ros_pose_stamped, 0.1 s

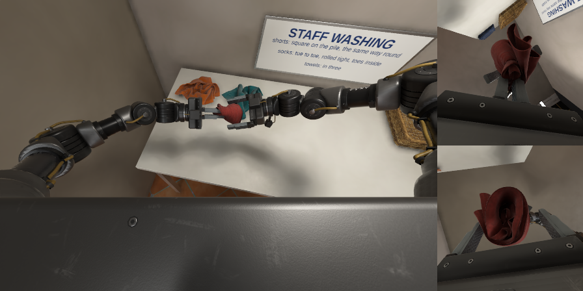R 512 -46 304, 4 95 -32, -100 2 -5, 105. L 506 -10 311, 0 -100 -5, 68 -4 73, 9. Base. Head 0 63. Camera 114 0 818, 45 0 -89, 0 -100 0
right_pose: {position: {x: 0.5120, y: -0.0460, z: 0.3036}, orientation: {x: -0.579, y: 0.571, z: 0.392, w: 0.430}}
right_gripper: {position: 0.1055}
left_pose: {position: {x: 0.5061, y: -0.0100, z: 0.3106}, orientation: {x: 0.675, y: 0.264, z: -0.251, w: 0.642}}
left_gripper: {position: 0.0089}
base: {forward: 0.0000, left: 0.0000, turn_left: 0.000}
head: {pan: 0.000, tilt: 1.099}

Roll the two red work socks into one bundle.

right_pose: {position: {x: 0.5129, y: -0.0465, z: 0.3007}, orientation: {x: -0.617, y: 0.579, z: 0.336, w: 0.414}}
right_gripper: {position: 0.1100}
left_pose: {position: {x: 0.5060, y: -0.0101, z: 0.3108}, orientation: {x: 0.675, y: 0.263, z: -0.250, w: 0.642}}
left_gripper: {position: 0.0049}
head: {pan: -0.002, tilt: 1.098}
